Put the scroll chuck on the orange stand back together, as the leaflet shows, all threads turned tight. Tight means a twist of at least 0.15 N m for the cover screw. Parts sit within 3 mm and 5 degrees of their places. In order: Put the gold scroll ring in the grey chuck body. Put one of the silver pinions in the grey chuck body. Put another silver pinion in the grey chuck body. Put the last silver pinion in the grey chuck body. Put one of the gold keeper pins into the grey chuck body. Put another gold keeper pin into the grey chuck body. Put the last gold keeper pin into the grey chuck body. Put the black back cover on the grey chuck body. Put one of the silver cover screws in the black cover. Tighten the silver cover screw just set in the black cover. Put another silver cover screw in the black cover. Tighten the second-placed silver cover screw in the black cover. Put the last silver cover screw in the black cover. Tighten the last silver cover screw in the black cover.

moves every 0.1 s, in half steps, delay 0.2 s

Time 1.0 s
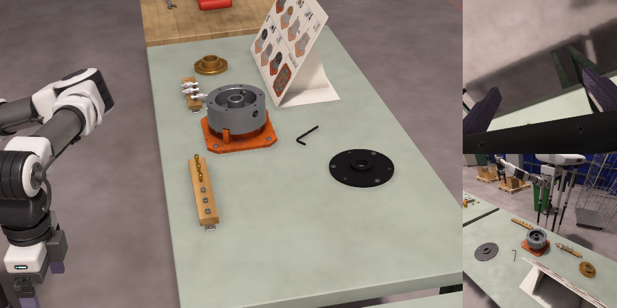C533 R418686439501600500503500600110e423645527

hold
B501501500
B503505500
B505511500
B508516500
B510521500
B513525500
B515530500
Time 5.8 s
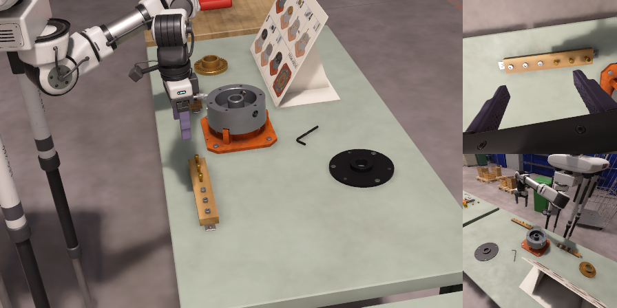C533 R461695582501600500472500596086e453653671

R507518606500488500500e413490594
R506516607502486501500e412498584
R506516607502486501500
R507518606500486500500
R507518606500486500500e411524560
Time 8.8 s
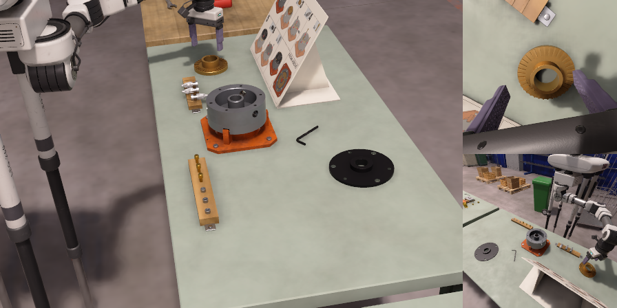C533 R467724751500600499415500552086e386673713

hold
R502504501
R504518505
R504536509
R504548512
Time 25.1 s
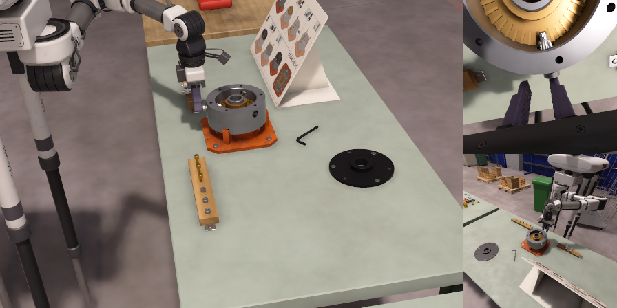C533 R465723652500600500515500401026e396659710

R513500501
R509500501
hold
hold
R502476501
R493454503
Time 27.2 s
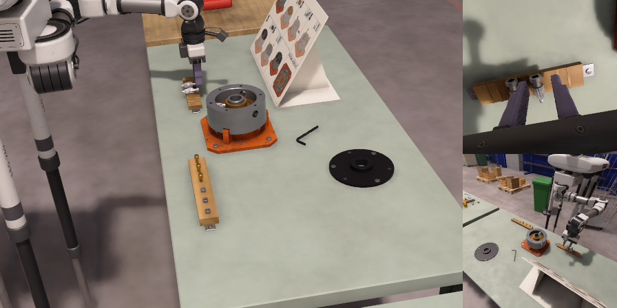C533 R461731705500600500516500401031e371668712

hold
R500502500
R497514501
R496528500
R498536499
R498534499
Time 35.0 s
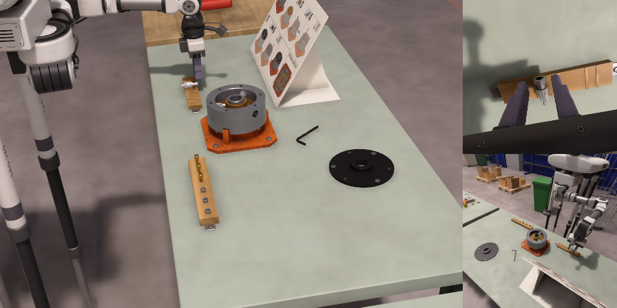C533 R460731715500600500515500401031e370668712

R497514501500502500500
R496530500
R497536501
R498534499e502524501
R500522500
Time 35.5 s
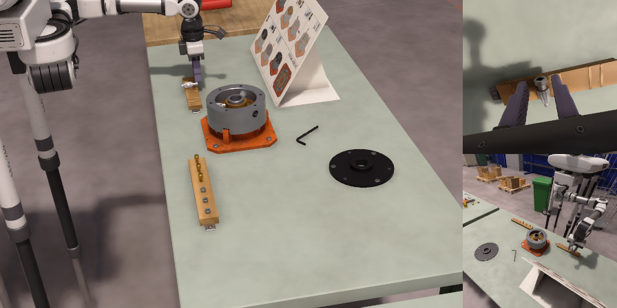C533 R459735715500600501514501401031e369670712

hold
R500500500
R500500500500500500469
R500500500
hold
hold
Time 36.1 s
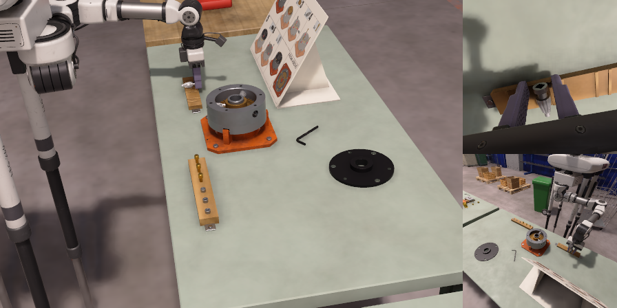C533 R459739715500600501515501401031e369673712

hold
hold
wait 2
R503470495500502500500
R507440485500504500500
R519426462500512500500
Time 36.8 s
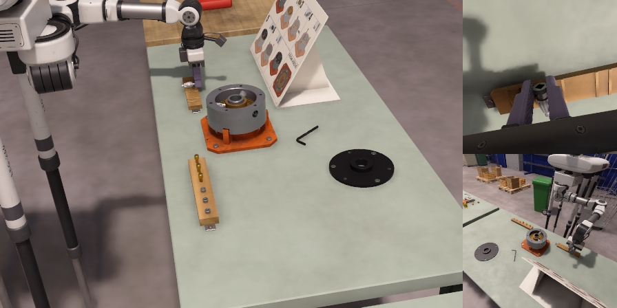C533 R460735714500600501514500401018e370672712

R532432437499520502500
R544446422499526502500
R550460413500530500500
R550468409500530500500
R549472406500530500500
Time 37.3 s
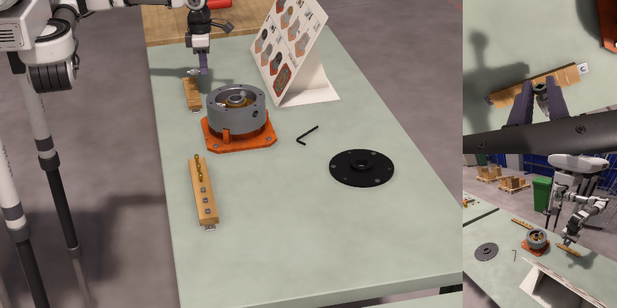C533 R469721698500600501495501400018e380663712

R549472406500530500500
R551470407498530499500
R550472409498530499500
R550472409500530500500e583492476
R551470407500530500500
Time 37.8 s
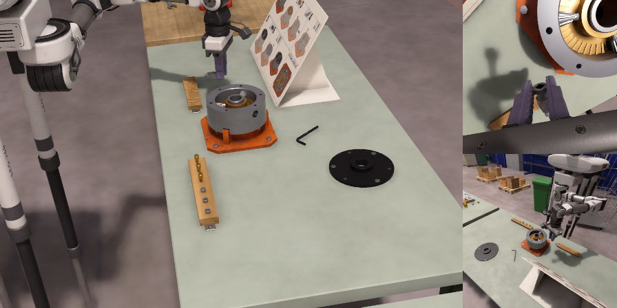C533 R483713674500600500468500405018e400658709

R551472407500530500500
R550472409500530500500
R548472408500530500500
R551472407498530499500
R551476407498530499500
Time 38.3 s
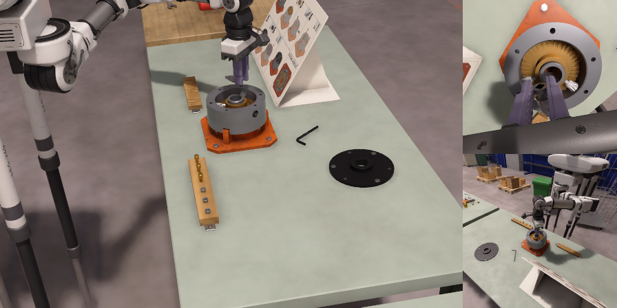C533 R497706649500600501442500418018e423655699

R550492409500530500500
R547516414500528500500
R536552435500520500500
R522584462500512500500
R511588483498506499500
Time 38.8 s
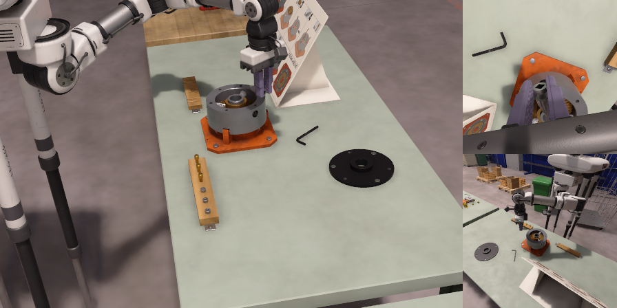C533 R511710626499600501423500436018e443656685

R501574494
R499542502
R499514502
hold
hold
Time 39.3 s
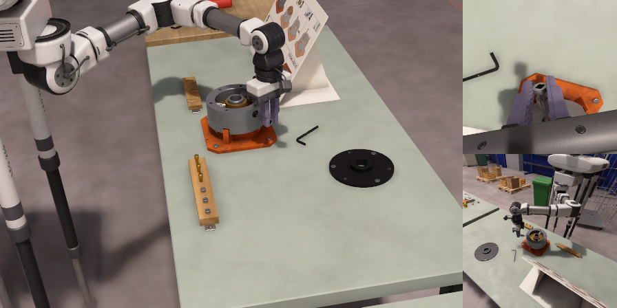C533 R511723624500600500422500437018e444664685

R490500513
R481500526500502500500
R478500531
R478500528
R479500527
R480500525
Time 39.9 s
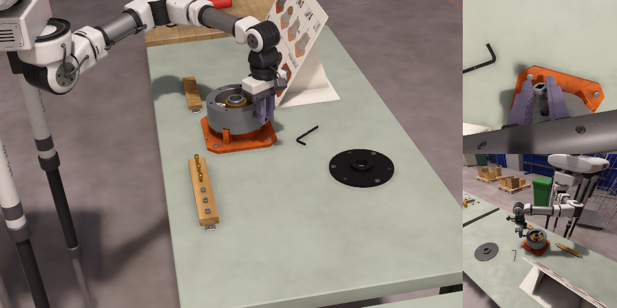C533 R507723630500600500422500438018e439664690

R487502518
hold
hold
hold
R500502500500500500510
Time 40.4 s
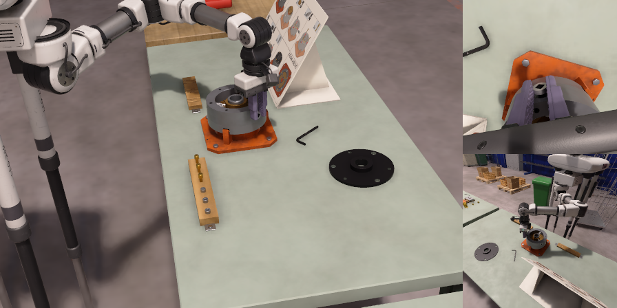C533 R504723634500600500422500438018e436663692

R500502500500500500508
hold
hold
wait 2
R505500492
R512500477
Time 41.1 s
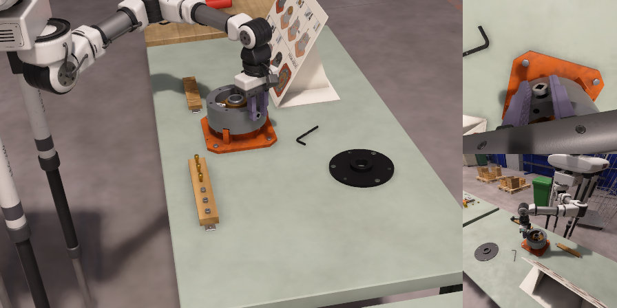C533 R504723634499600500422500438026e436663692

R506502471
R489500476
R478500491
R480498506e488508511
R484500514e483506515
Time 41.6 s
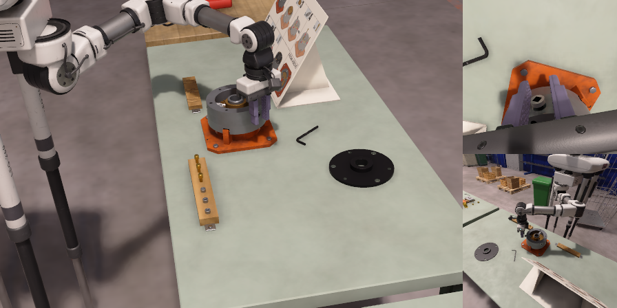C533 R503723628499600500421500438026e438663691

R487502518e479502518
R488500516
hold
hold
R499478497
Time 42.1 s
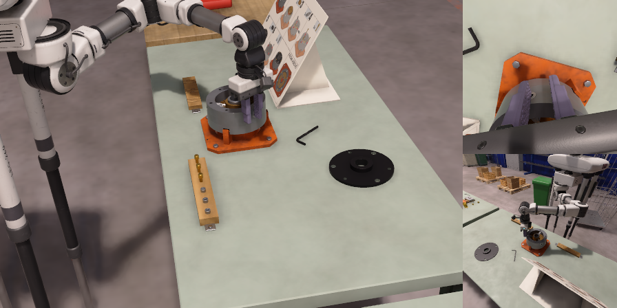C533 R500723631500600500421500438027e435664693

R500462486
R484468457
R464494433
R451514424
R442524431
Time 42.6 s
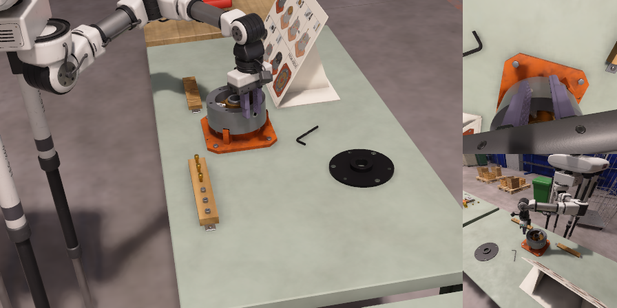C533 R498718625500600500422500438026e438661691

R428528445500500500500
R418528461
R414526475
R412526485500500500500e484514518
R420524492
